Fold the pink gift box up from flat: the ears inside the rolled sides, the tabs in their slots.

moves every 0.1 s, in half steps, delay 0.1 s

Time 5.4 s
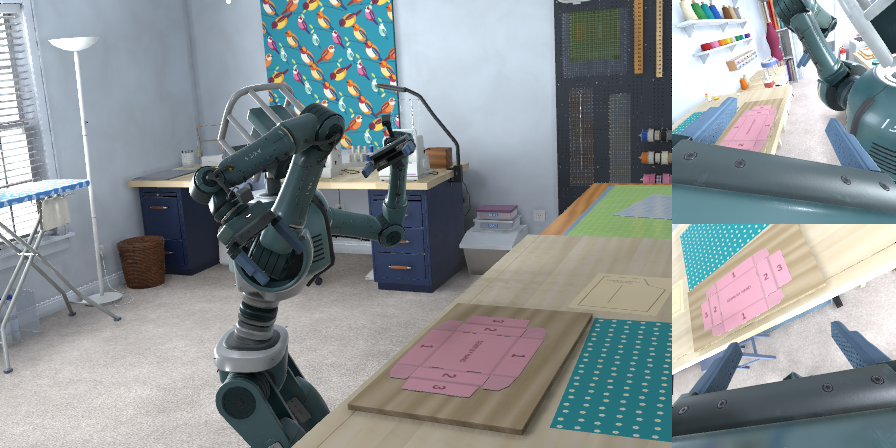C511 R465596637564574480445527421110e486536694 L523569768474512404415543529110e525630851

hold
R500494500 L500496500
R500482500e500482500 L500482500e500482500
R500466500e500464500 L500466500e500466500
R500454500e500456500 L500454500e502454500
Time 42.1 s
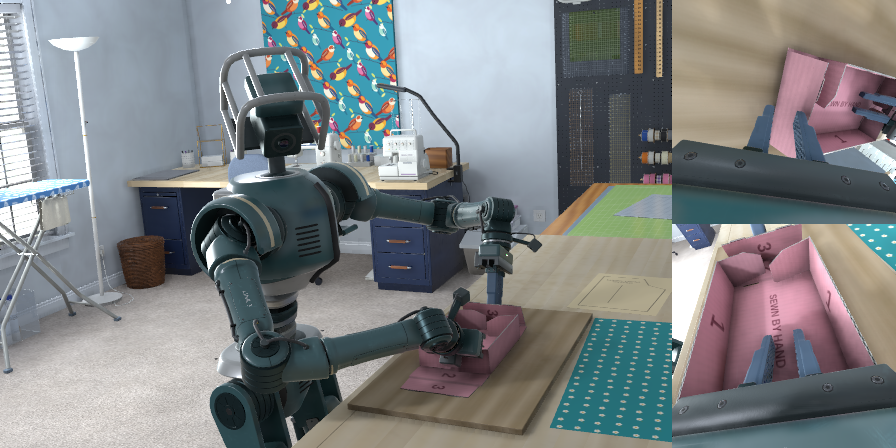C511 R555649641541553574588498453025e459623581 L574641685487589457458456421028e559608778

L490486451490488482500
L489494447488488480500
L491500451488488480500
L493506457490488480500
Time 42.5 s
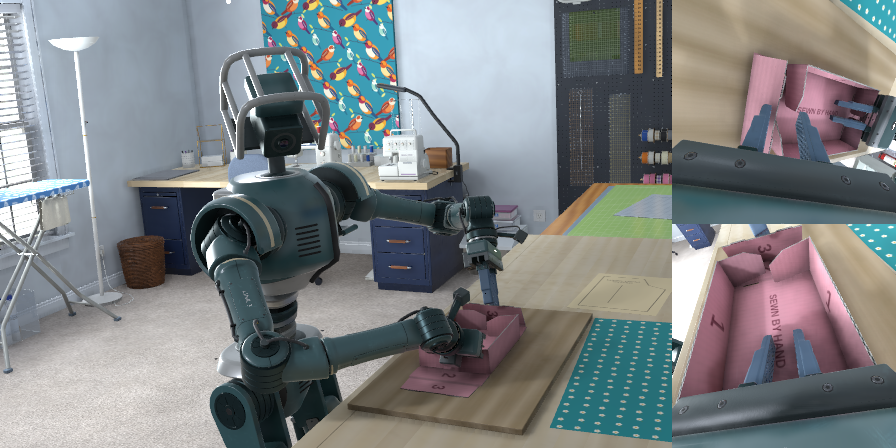C511 R555649641541553574588497453024e459623581 L572637675504586449458455421032e560609775

L498512464493488477500e506508478
L507524476504488471500e507508468
L515534484515490464492
L521536491524492460500
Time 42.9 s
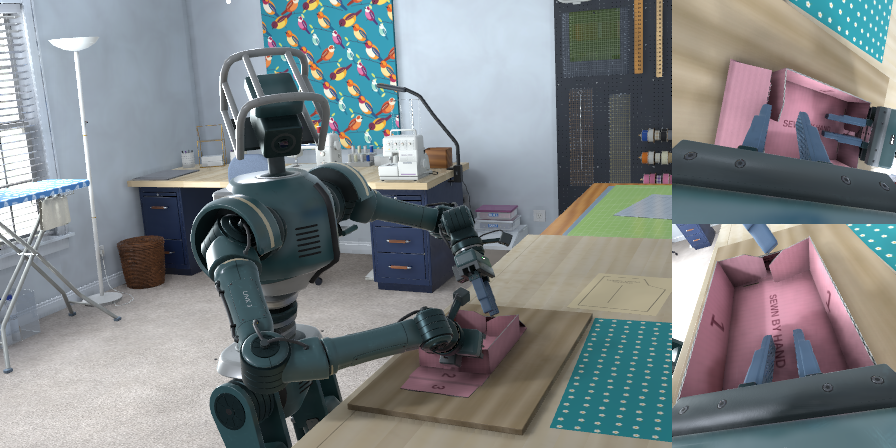C511 R555649641541553574588497453024e459623581 L571640668525581447457461419032e561612770

L522528495528494459500
L521518502526496460493
L520512508521496465500
L514506507512498479494
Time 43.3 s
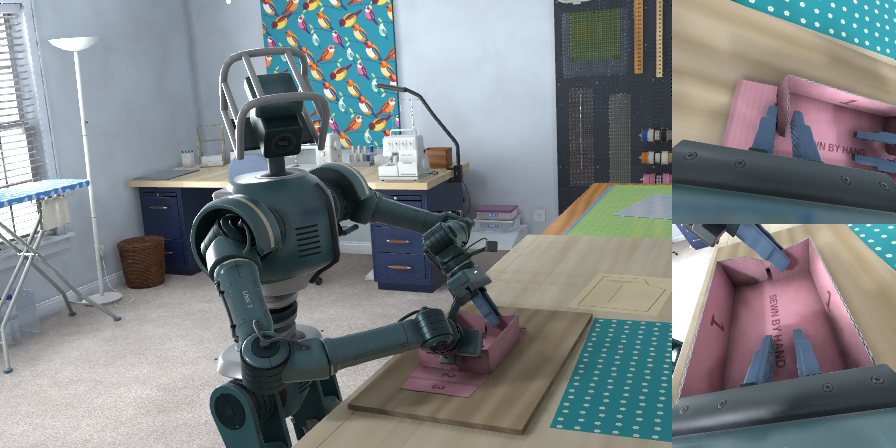C511 R555649641541553574588497453024e459623581 L574645667552577464453490412016e563614759

hold
L508504500502498500496
hold
L508504500502500502497
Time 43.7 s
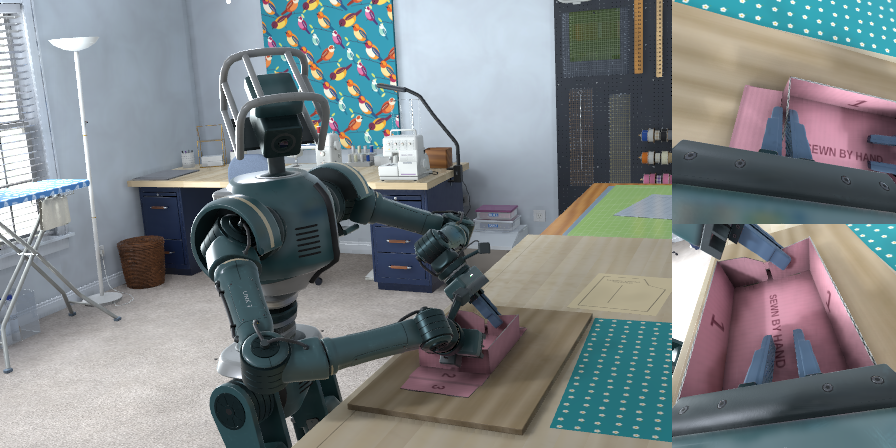C511 R555649641541553574588497453024e459623581 L575645668560574468453500412004e564614756

hold
L505504497
hold
hold
L505504497498500502513
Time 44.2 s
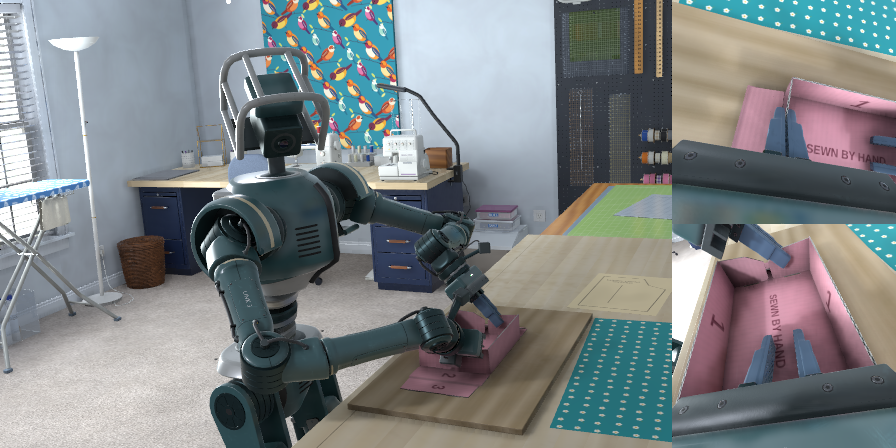C511 R555649641541553574588497453024e459623581 L575645668560574469454501411001e564614756

hold
hold
hold
L500498500501502506500
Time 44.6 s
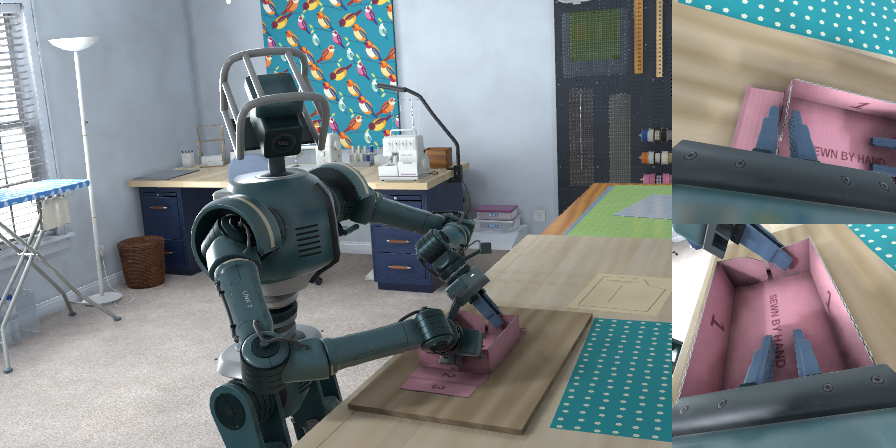C511 R555649641541553574588497453024e459623581 L576645668560574469454500411014e564614756

L497486503501504514500
L491474506501504522500
L486468511500504531500
L479466519502504536500
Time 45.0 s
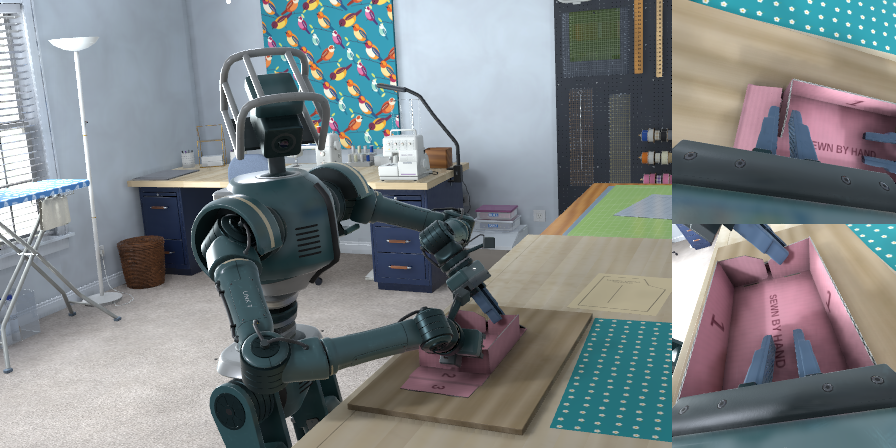C511 R555649641541553574588497453024e459623581 L574642669552579468452496412014e564612758

L472468524501506541500
L472474531501506541495
L477480534502506538500
L480488533501504533495
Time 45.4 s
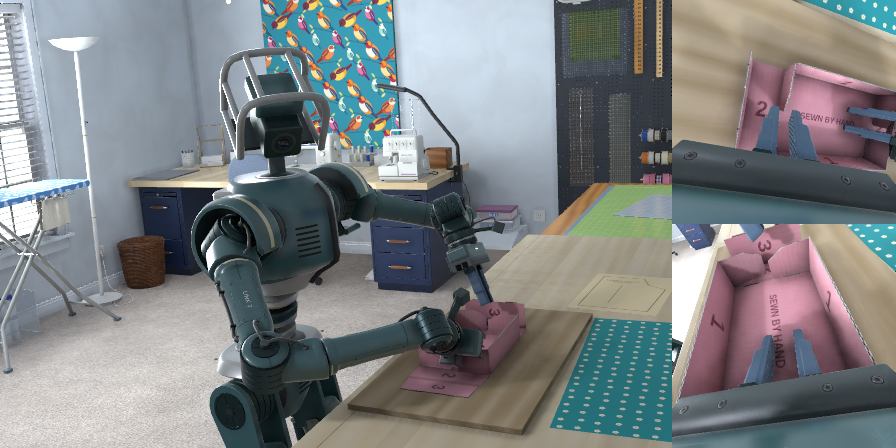C511 R555649641541553574588497453024e459623581 L568635675525591467453482414013e564607764

L485492528500502527497
L492498518502502518500
L499502506502502508500
hold
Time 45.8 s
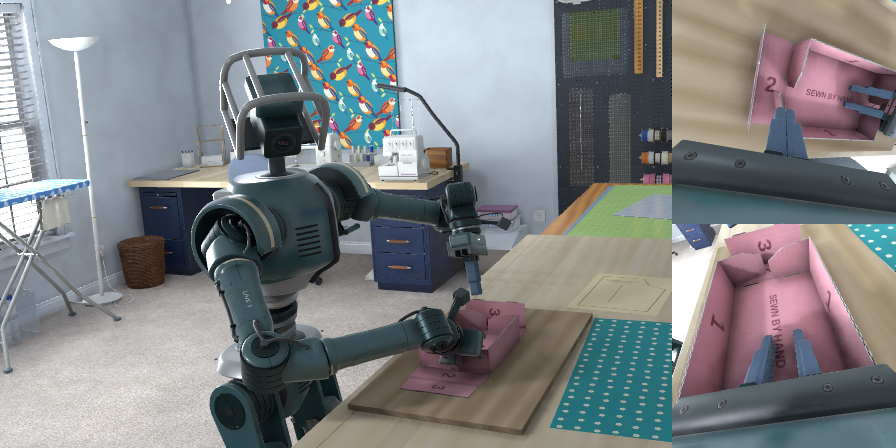C511 R555649641541553574588497453024e459623581 L565632681506594467455473415000e563606770

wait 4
L503502497
hold
hold
L500520502
L497540507
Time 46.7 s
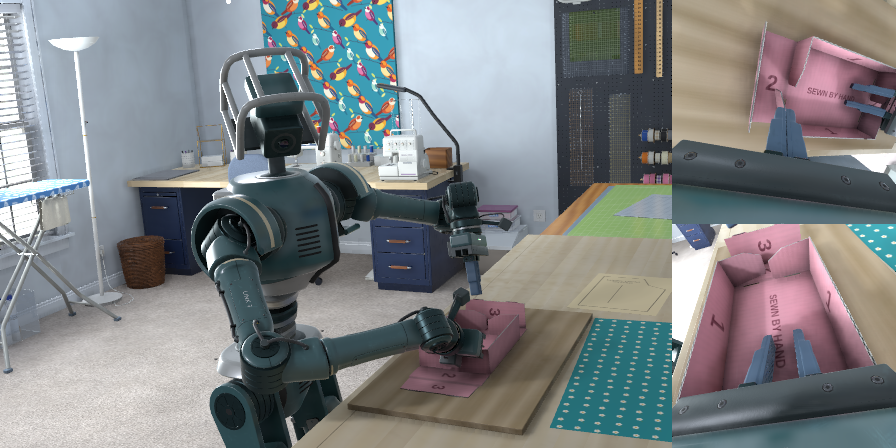C511 R555649641541553574588497453024e459623581 L565632681505594467455472415000e563606770

L498550511
L499550504
L498540480e500512490
L495526456
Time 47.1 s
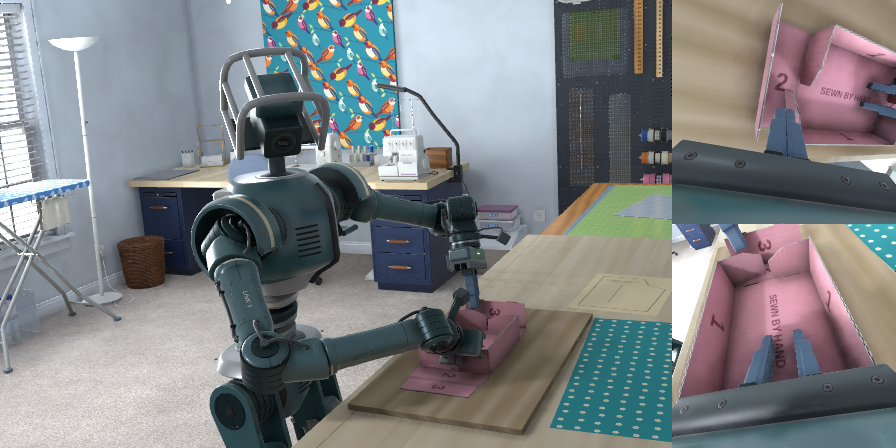C511 R555649641541553574588497453024e459623581 L564642683505594467455472415000e561610774

L491512451
L485504458500500502500
L476500464
L469500470
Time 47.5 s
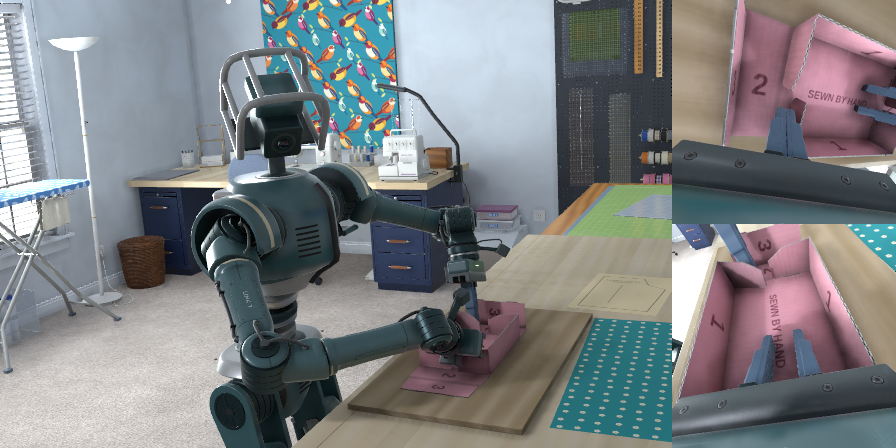C511 R555649641541553574588497453024e459623581 L561645674505594467455472415000e563612765

L465502479
L466502487
L480502492
L497500497
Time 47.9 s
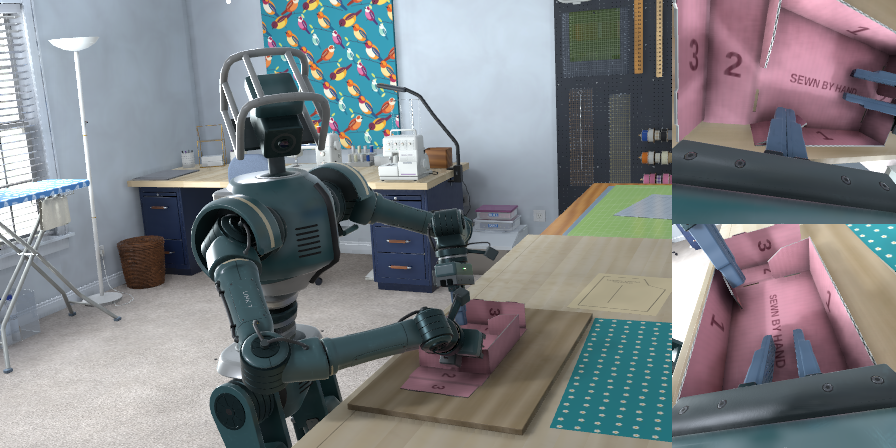C511 R555649641541553574588497453024e459623581 L554645670505594467455472415000e563614759

L514482497502500498500
L530464498505500495500
L544460507507500494500
L554464521507500494528
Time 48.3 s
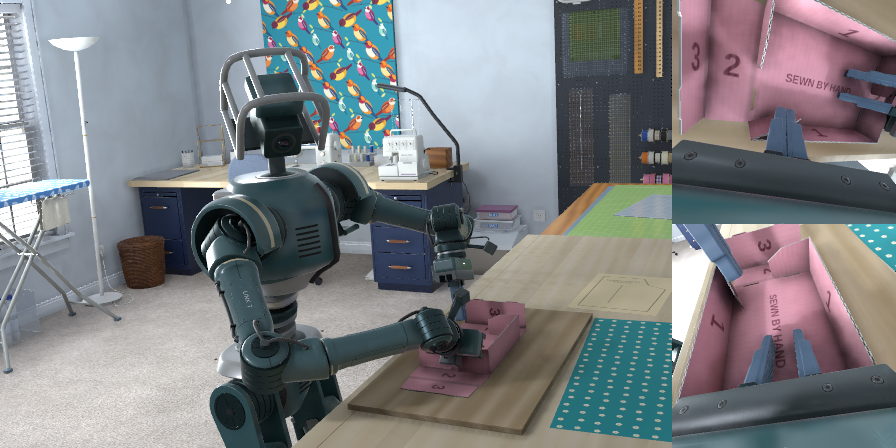C511 R555649641541553574588497453024e459623581 L555641669507595468455475415000e564612757

L559472536509500494500
L559480547509498492500
L554490550509498492500
L545498548507500494500
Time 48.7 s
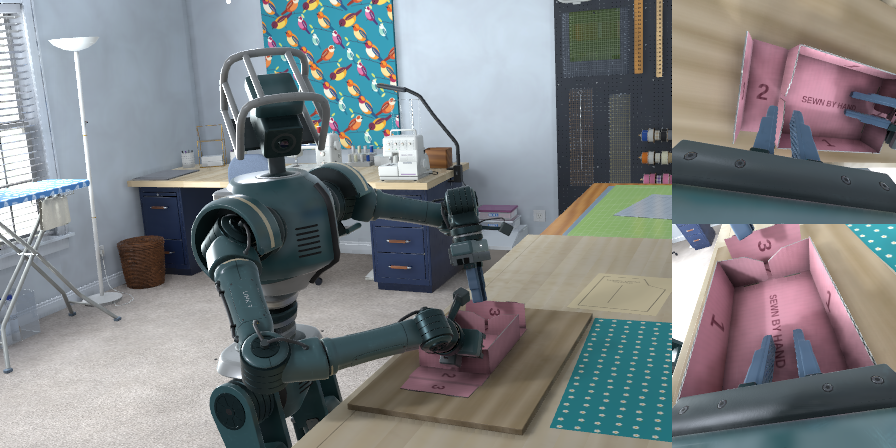C511 R555649641541553574588497453024e459623581 L567634677512596474454482413021e565606762

L535506540507500494500
L527512531
L516510515503500497500
L507504503
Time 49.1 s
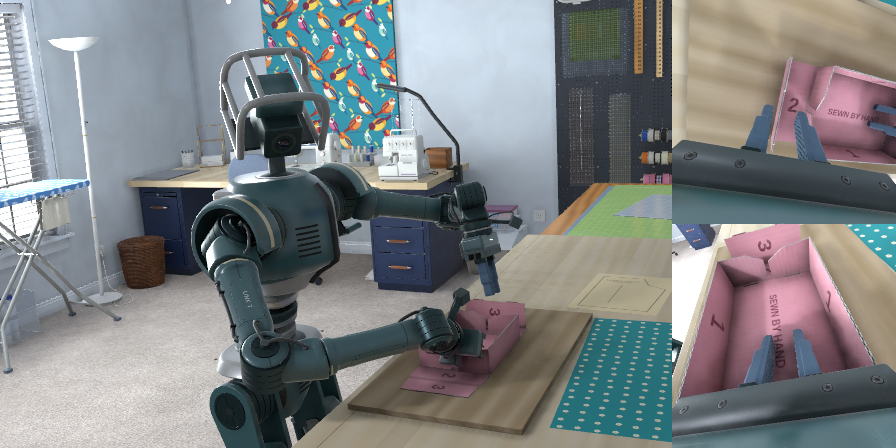C511 R555649641541553574588497453024e459623581 L575634686516596478453488412028e564604770

hold
hold
L501522494504500499496
L500540492506500499500
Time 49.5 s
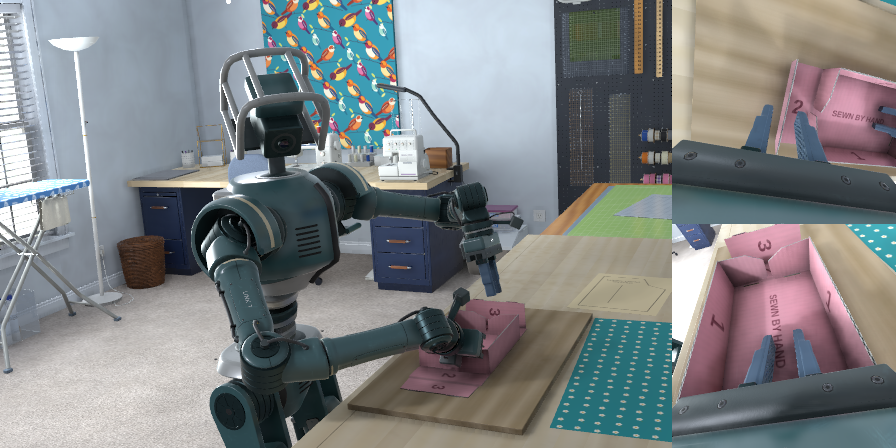C511 R555649641541553574588497453024e459623581 L575635687517596479453489412028e564604770

L500542492504500499496
L501534496
L500522498500500500496
L502510498
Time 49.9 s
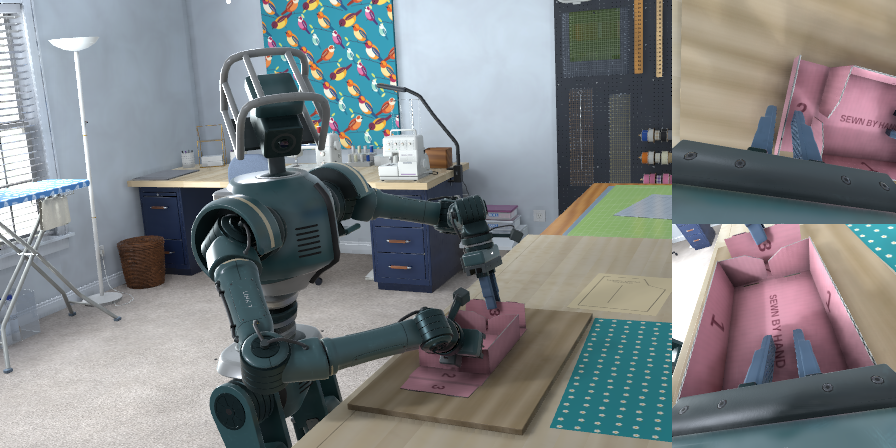C511 R555649641541553574588497453024e459623581 L575642686517597482453492412020e563607769

L503502497500500500496
hold
L502502498500500500497
L502502498
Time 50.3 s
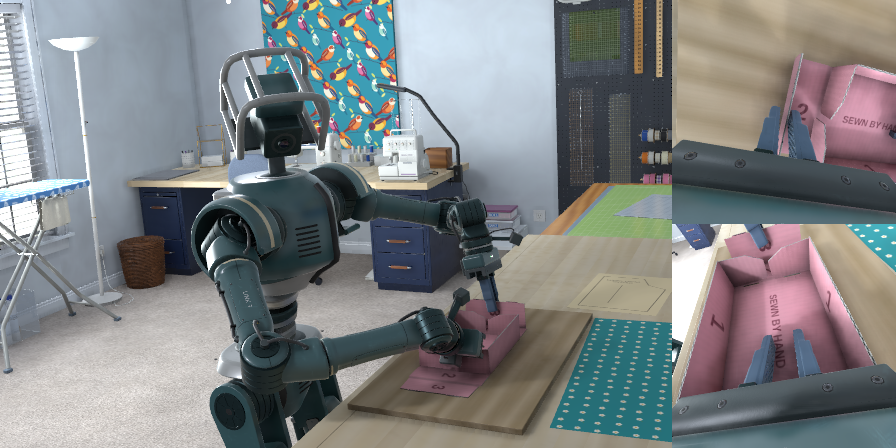C511 R555649641541553574588497453024e459623581 L575643686518597481453492412012e563607769

L502502498502500500497
hold
L504502501500500500497
hold
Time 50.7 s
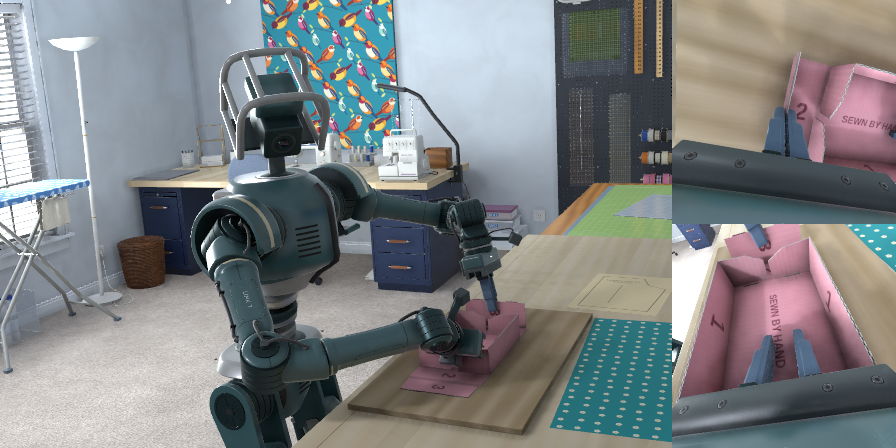C511 R555649641541553574588497453024e459623581 L575643686518597482453492412002e563607768

hold
L504500499502500500500
L504490499
L501478496504500499500
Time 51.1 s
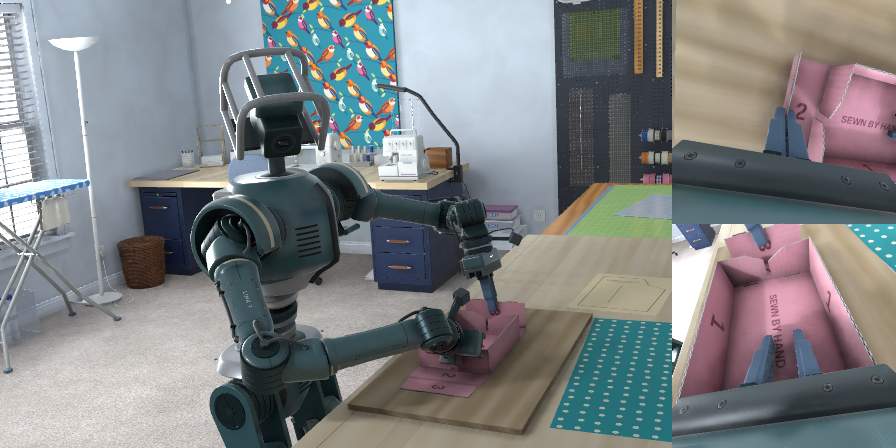C511 R555649641541553574588497453024e459623581 L575643686518597481454491412001e563607769

L497468488507502496500
L494462481509502496500
L487462470509502496500
L482466463507502496500e517466445
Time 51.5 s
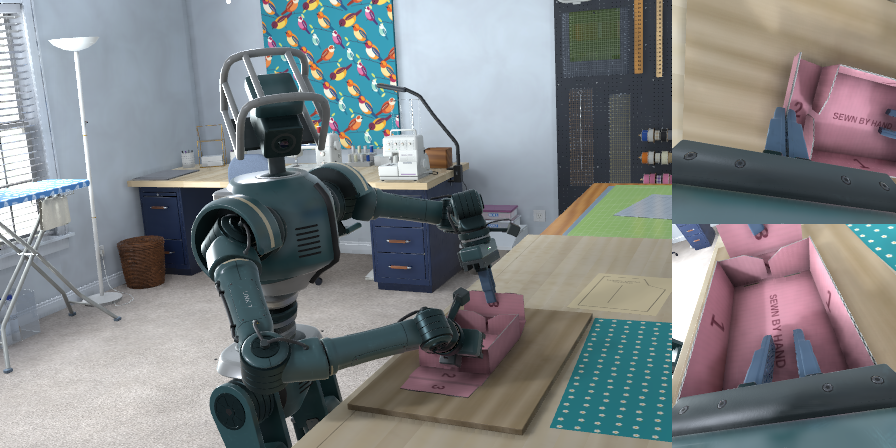C511 R555649641541553574588498453025e459623581 L574637683520597485454496411001e565605763

L479476458509502496500e517456443
L481486459511502496500e513458444
L485494470507502496500e507466458
Re497508503 L492500481504502499500e504480479
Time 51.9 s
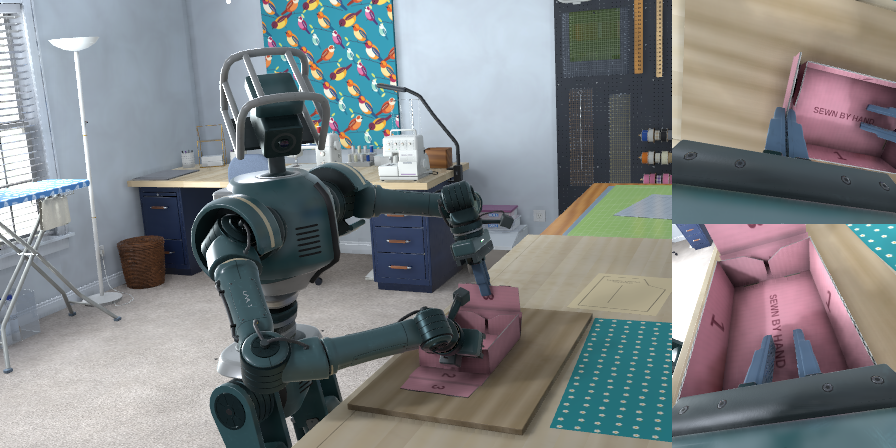C511 R555649641541553574588497453024e459623581 L569631675524597493454505411001e569596751

Le501494494
L500502500
L509506514495502503500
L516510527489502506517
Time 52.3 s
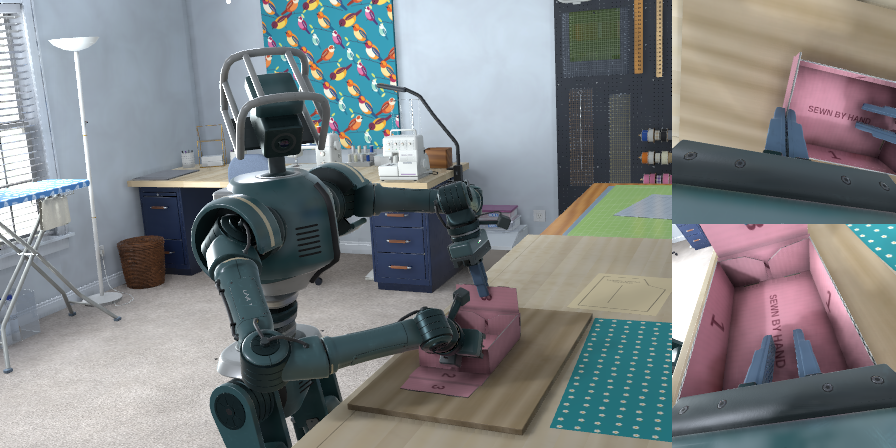C511 R555649641541553574588497453024e459622580 L569630674525597495454507412001e569594748

L519516533486502509500
L521512530486500509500
L517486523486500513500
L517462521486502519496
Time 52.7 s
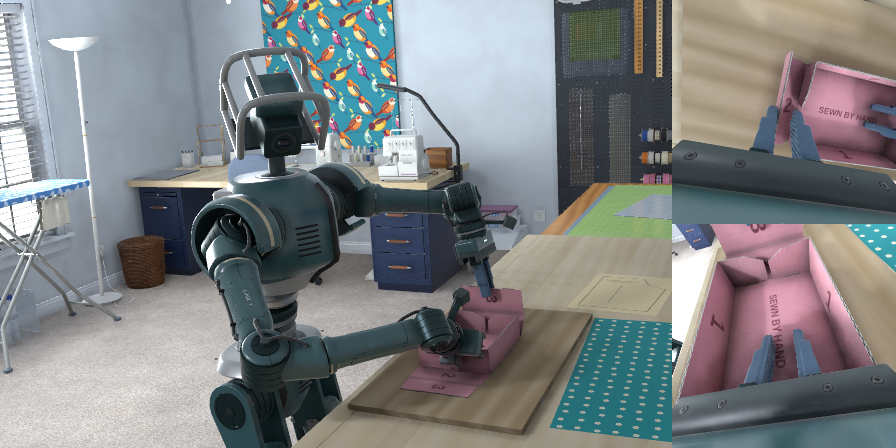C511 R555649641541553574588497453024e459622580 L572632680519597485453496412018e568596761

L526470537483504524500
L534494554483504526500
L526520544486502521496
L514534517489500517500
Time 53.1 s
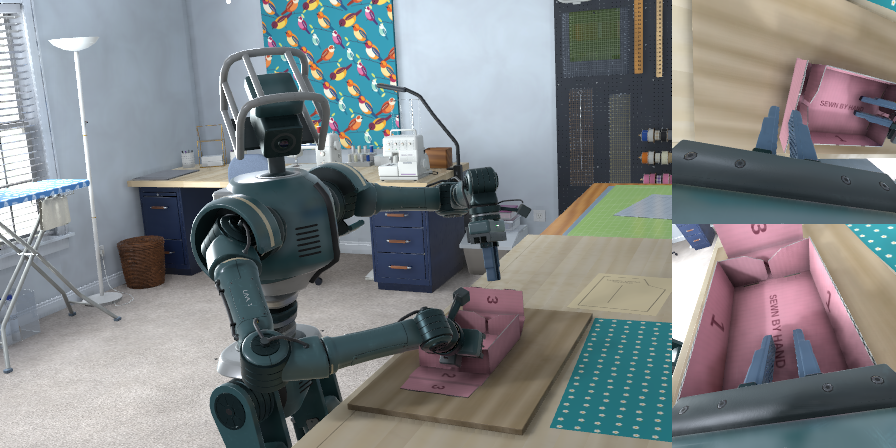C511 R555649641541553574588497453024e459622580 L576627689502596473454477414014e564596774

L507526503494500509497
hold
L502502498500500500497
hold
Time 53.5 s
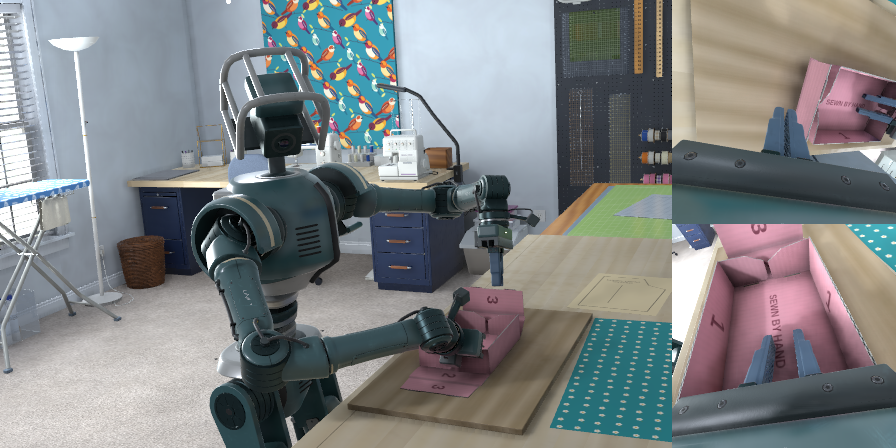C511 R555649641541553574588497453024e459622580 L578631692495594467456469416003e561599779

hold
hold
L504520499501504514510
L502540500499508525512
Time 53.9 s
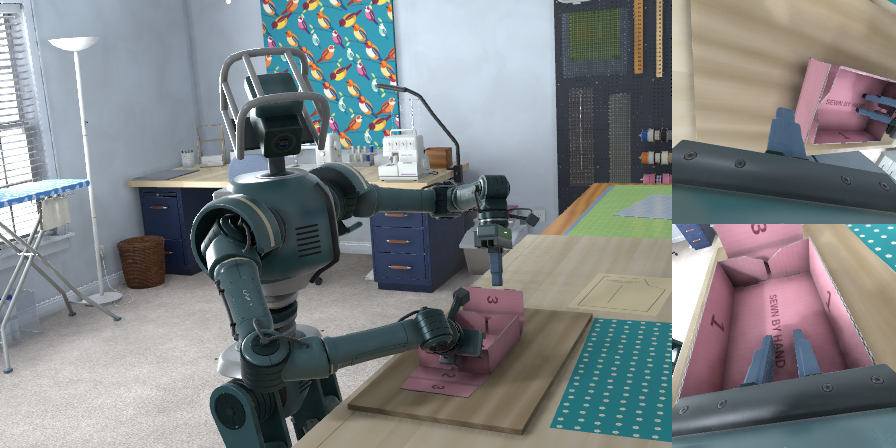C511 R555649641541553574588497453024e459622580 L578632692494594467456468416000e561599779

L498556490492506522500
L493558479484502514513
L487538470482498504500
L484514465483494497512
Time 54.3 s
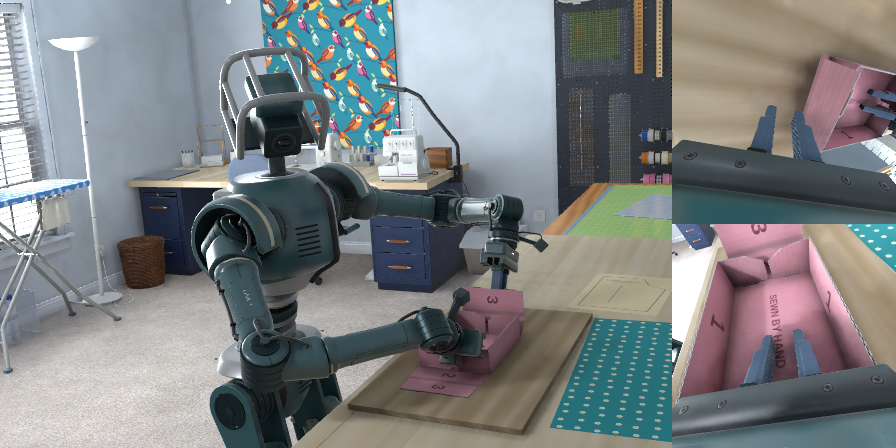C511 R555649641541553574588497453024e459622580 L576643689480590461458456421020e560604779

L488494464482490492500
L492484465483490489507
L494484462486488484500
L491488457488486480500
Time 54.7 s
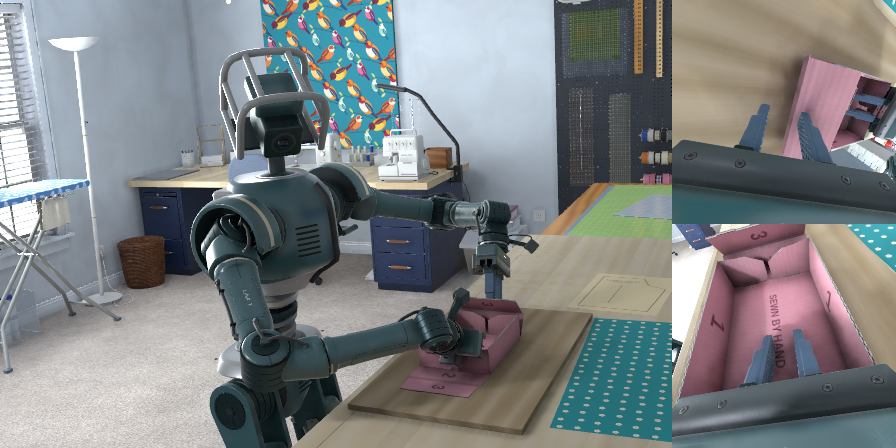C511 R555649641541553574588497453024e459622580 L573641682489585449460449424036e559606781

L490490455491486479500e507500486
L492492455495486477496e513498473
L497498456498486474500
L498504462502488473500
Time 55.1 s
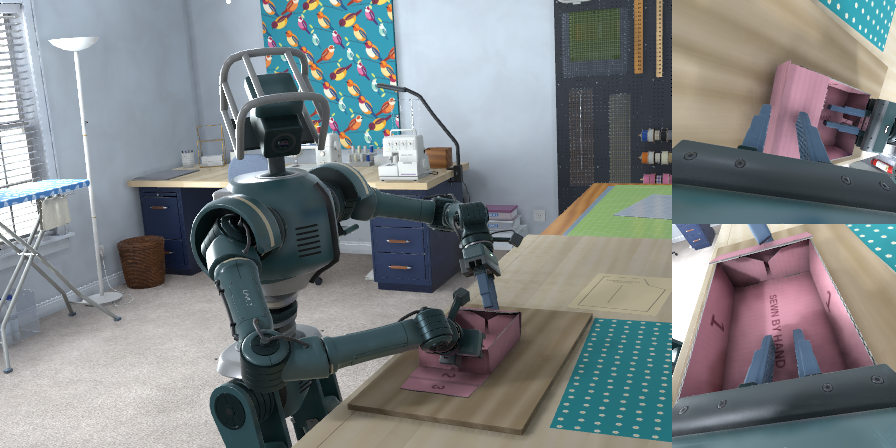C511 R555649641541553574588497453024e459622580 L571639672510582444459452422032e560607777

L506518472510490469500
L515530483517490464493
L519534492522492460500
L521534491526494460493
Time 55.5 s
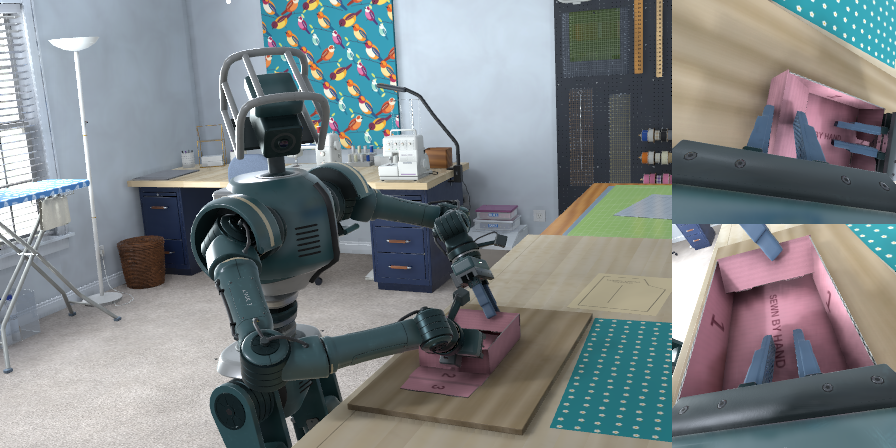C511 R555649641541553574588497453024e459622581 L572642668536581453455471416026e563609768

L522524497527496462500
L520516500522498467493
L515508503512498479500
L513508503505498493493
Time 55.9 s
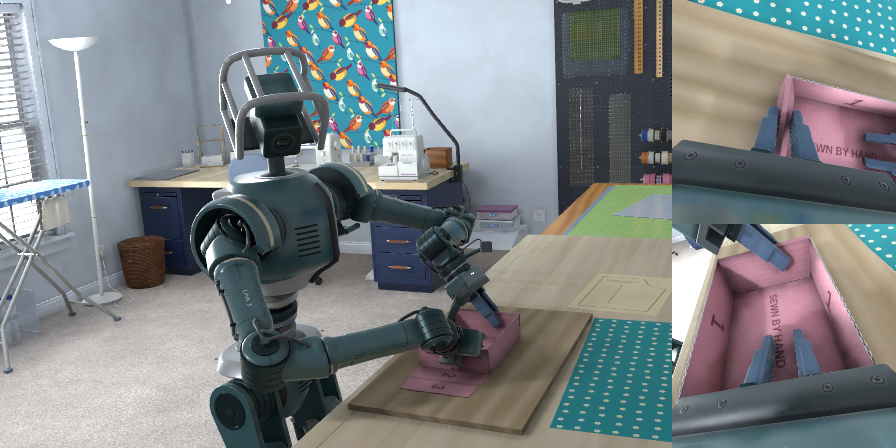C511 R555649641541553574588497453024e459622581 L575645668558575467453498412016e565610757

hold
hold
hold
hold
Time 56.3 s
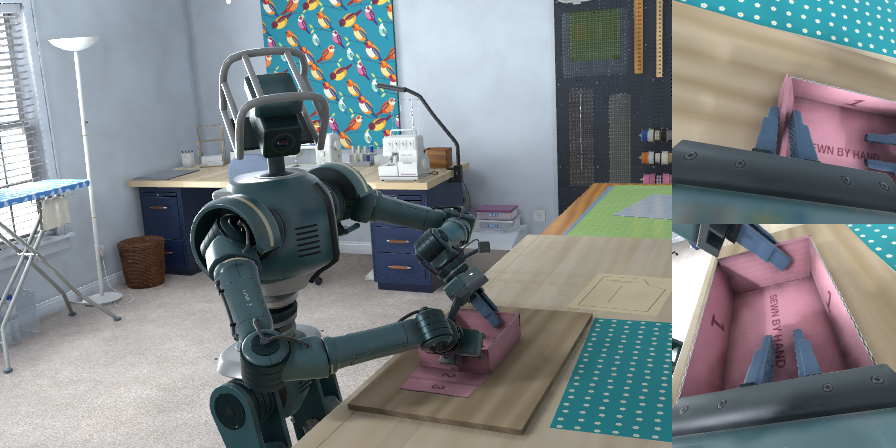C511 R555649641541553574588497453024e459622581 L575645668559574467453498412014e565611757

hold
L513504501
L513500501
L513496501
L511492502
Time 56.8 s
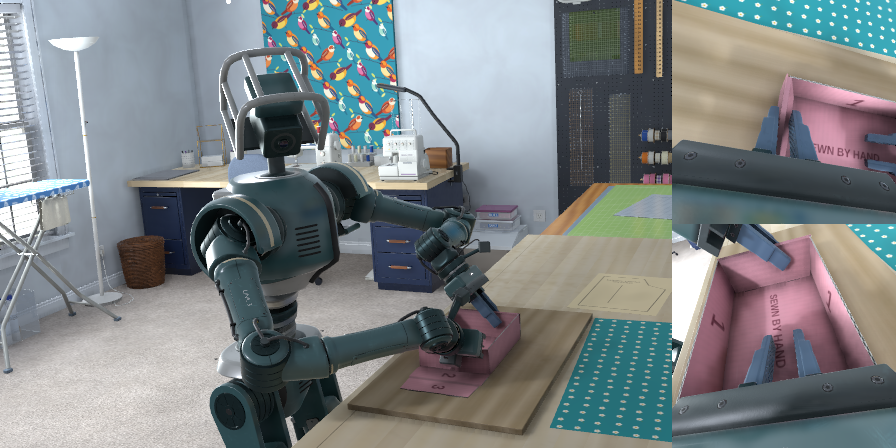C511 R555649641541553574588497453024e459622581 L575645668558574467453498412014e565611757

hold
hold
L511496502502498498492
hold
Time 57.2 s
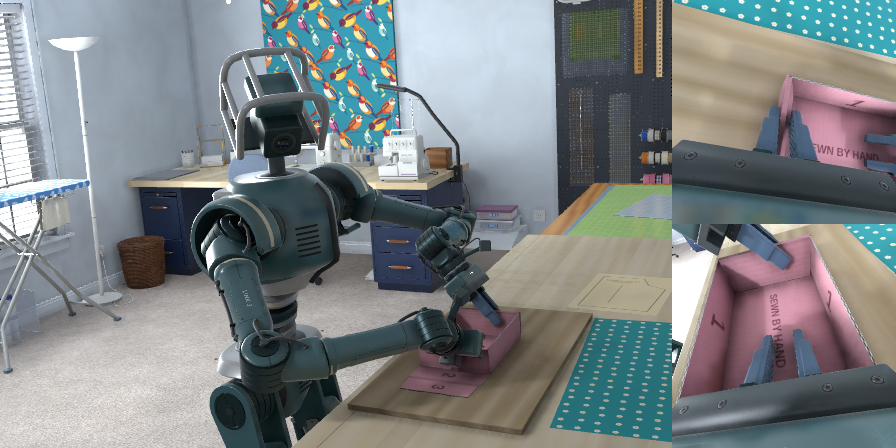C511 R555649641541552575588497453024e459623581 L575644668558574468453499412013e565610757

hold
L508500500503500497496
L508500498503502497497
hold
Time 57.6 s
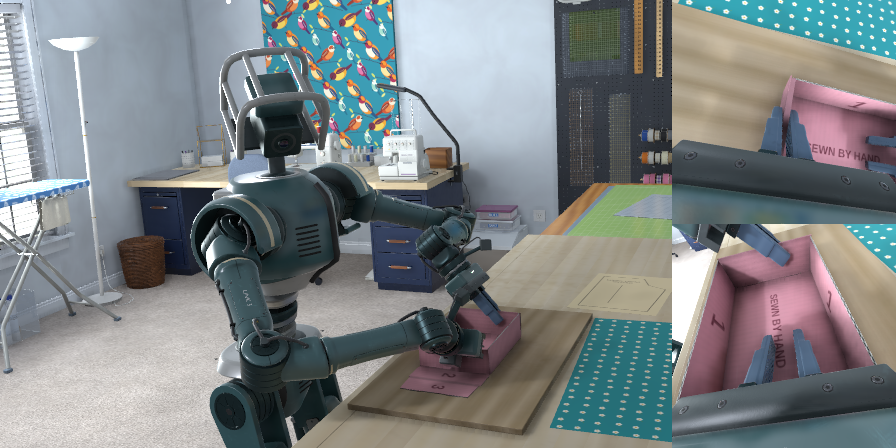C511 R555649641541553574588497453024e459623580 L576644668559574469454499411006e565610757

L505498497500500500500
L505498497500500500497
hold
L505500497498500500507
L505514497
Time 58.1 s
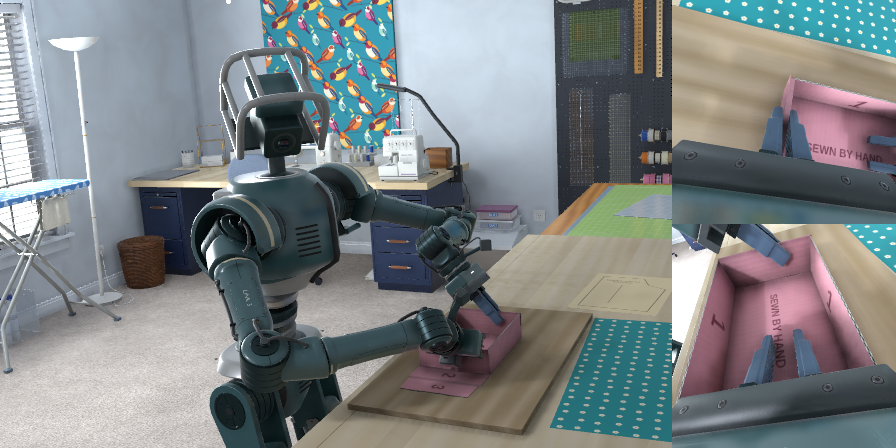C511 R555649641541553574588497453024e459623580 L576644668559574469453500412006e565610757

R495528503503500505505 L505530497
R497508503 L503546497500500500507
R500484500505502505497 L503560497503500503507e495516503
R500468492502510510500 L502552498
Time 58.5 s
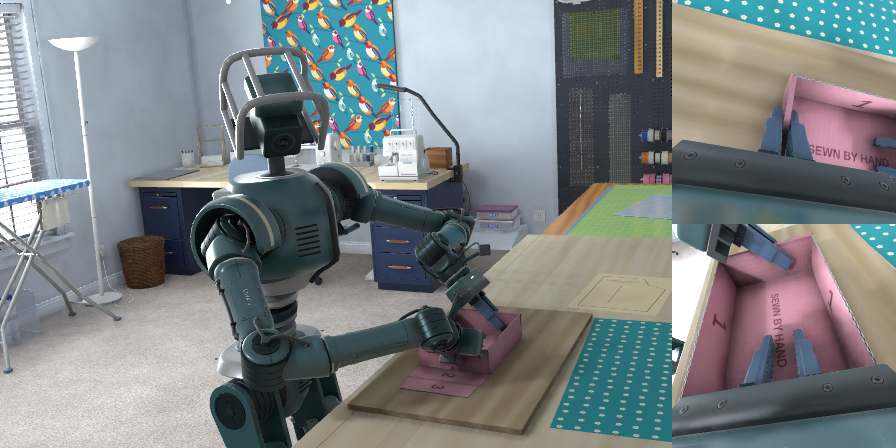C511 R554649641540554574588499453025e459622580 L576647668561573468453500412007e564612757

R500464480497522515500 L502546498
R498468470494530522500 L503542497
R494466464491534526497 L503540497
R491464457490538531500
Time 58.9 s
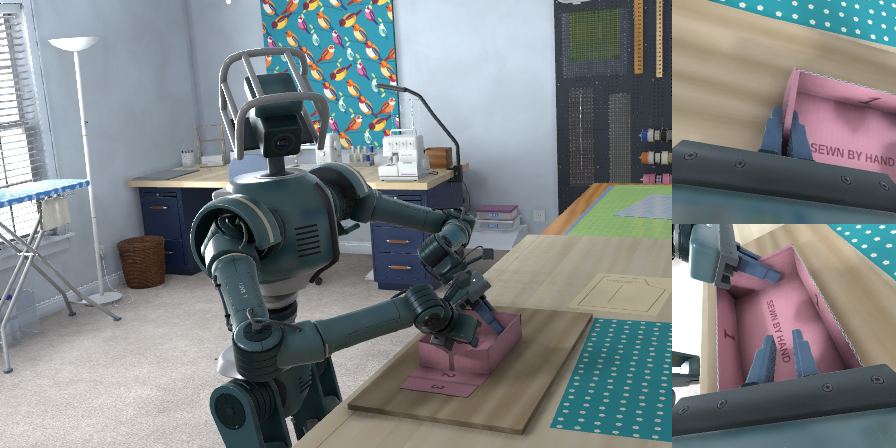C511 R553641636545561565578508438019e457616577 L576649668558576470453500412006e565611757

R486466452491540533497 L503536497
R479476447491540533500 L503526497
R474484444489542533497 L503516497
R469492443489542533500 L503514497
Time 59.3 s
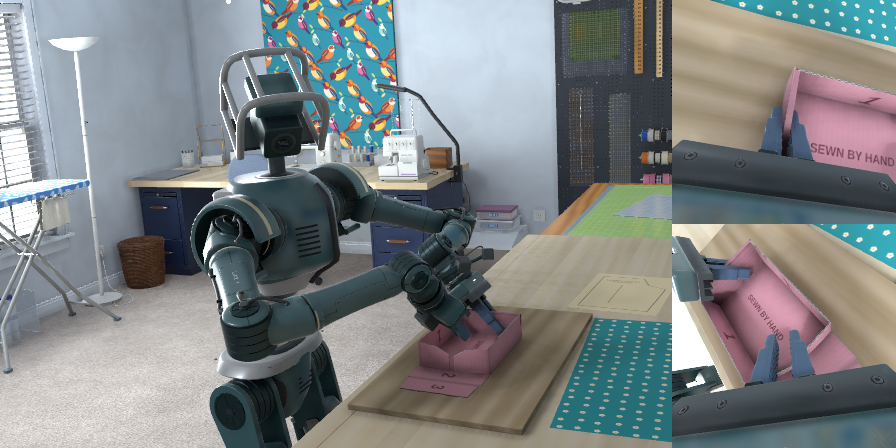C511 R549634626547576545552518416013e455605572 L576649668558576470453500412006e565611757

R467500444491540533497
R467506444491540533500
R470512445488540531497
R470520447488542531500
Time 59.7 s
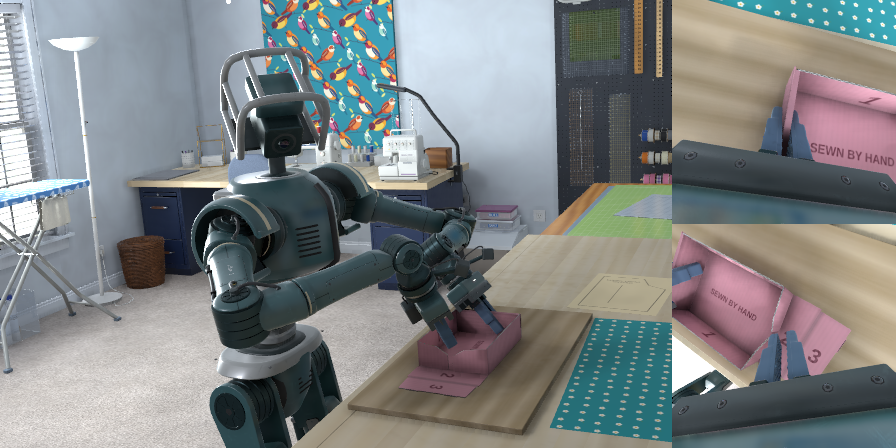C511 R541633613538589525518519404005e452599570 L576649668557576469453500412006e565611757

R470526447489542533497
R473532451489540533500
R475538458490540531500
R477542468490538531500
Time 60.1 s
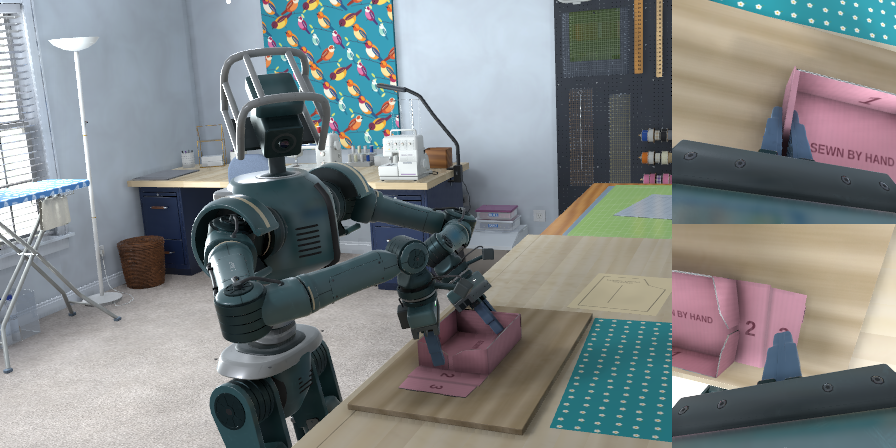C511 R535639602521598508483511402000e453597570 L576649668557576470453500412006e565611757

R481544478490536529500
R484542483491532524500
R487538488494524520500
R492536493496514511500
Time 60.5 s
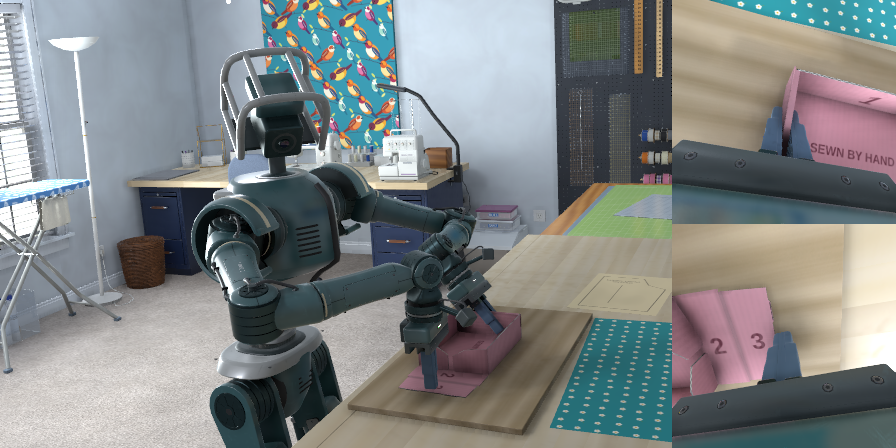C511 R530648597502600498457499410000e458598571 L576649668557576470453500412006e565611757

R500534498
R502520500
hold
R500518500
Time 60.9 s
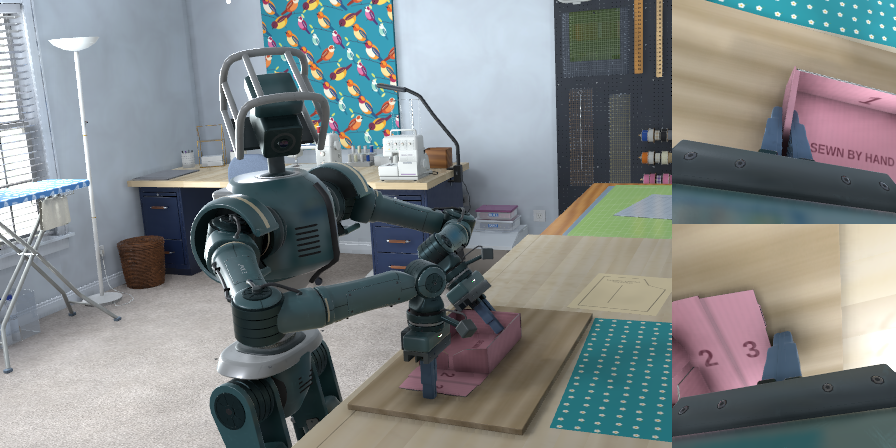C511 R530651597499600496453497412000e459600572 L576649668558576469453500412006e565611757

hold
R500516502 L504514499497500495492
R505514515501502504500
R510510527501504504500
R510504527 L506516499
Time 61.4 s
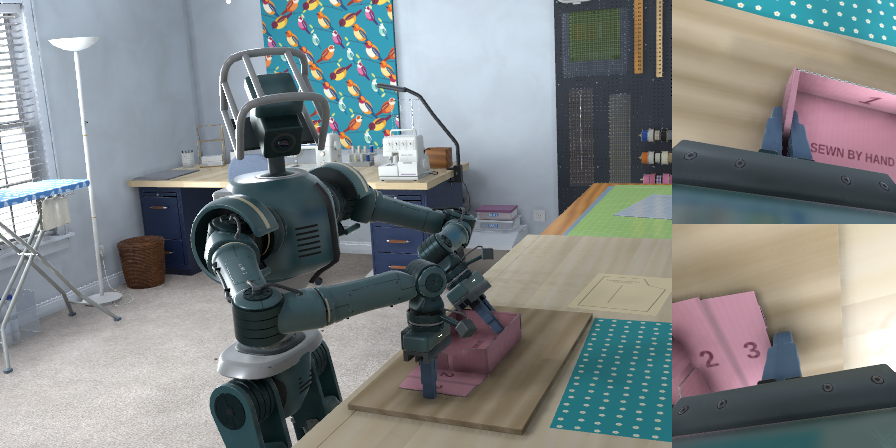C511 R530651597499600496452496413000e460600572 L576649668557576469452500412006e565611757

R506494517
R507480515
R510466518
R513464524
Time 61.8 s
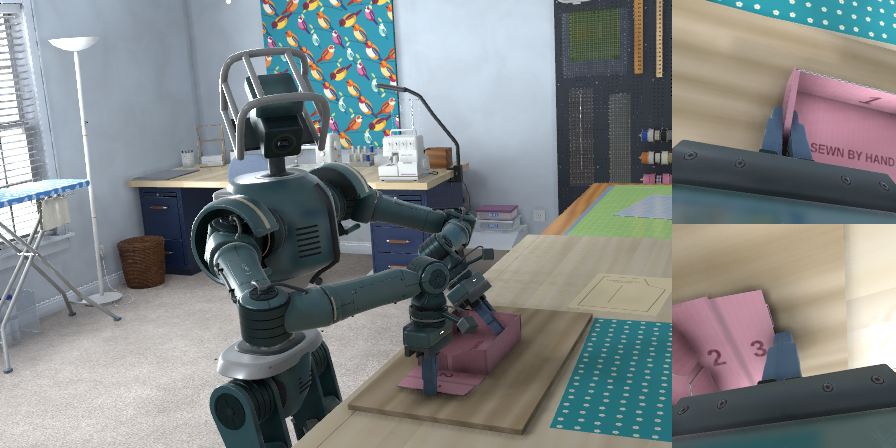C511 R530649599497600495450494413000e462599573 L576649668557576469452501412006e565611757

R511472522
R498504498
R484540475
R487550478
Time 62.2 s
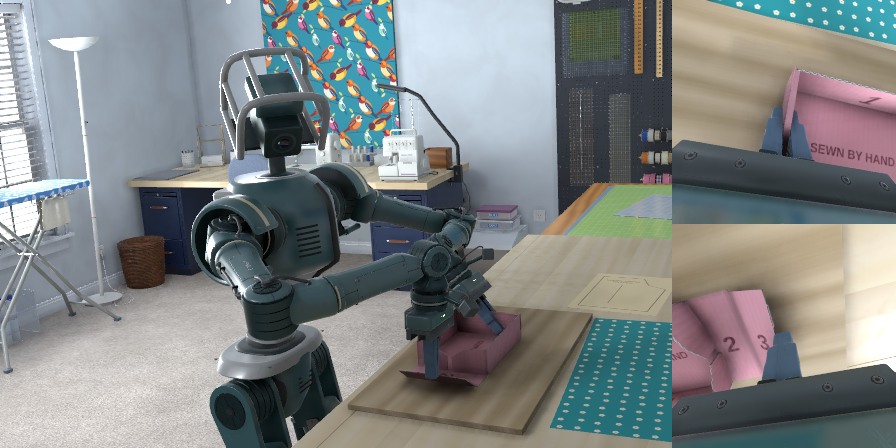C511 R531645600498600496451495413000e463598573 L576649668557576469452500412006e565611757

R499538496 L506514501497496495500
R508518510
R512508520503500497500
R515498521520498490500
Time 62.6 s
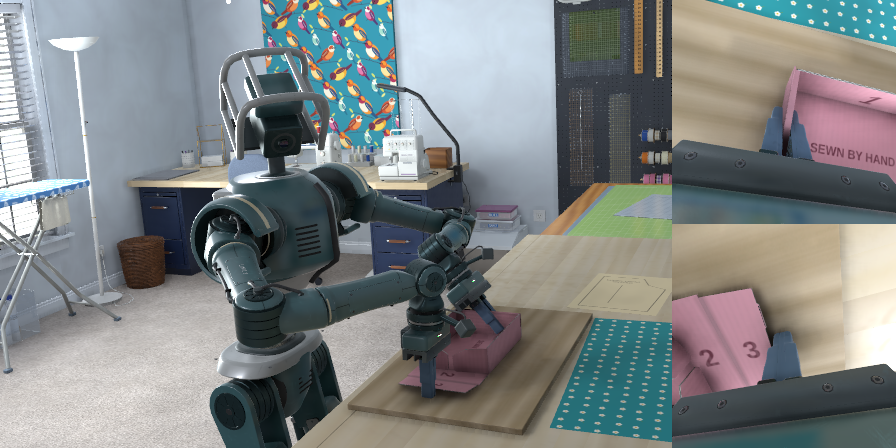C511 R529651598498600496451495413000e460600572 L576649668558576469453500412006e565611757

R512484518537498480500
R513468522544500474500
R516462529542500477500
R519482533528498486500
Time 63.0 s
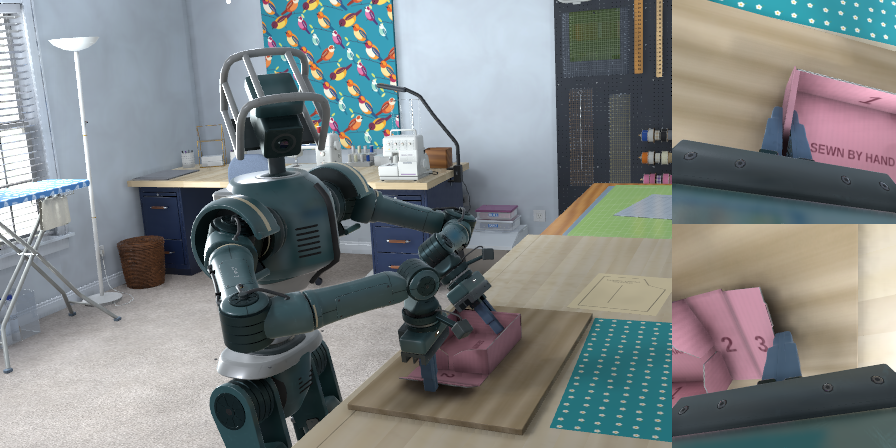C511 R531648601510598517452520415000e453601571 L576649668557576470453501412006e565611757

R519506531513498493500
R518518529
R516520527502500500500e515502503
R516510525507500496500e509502502
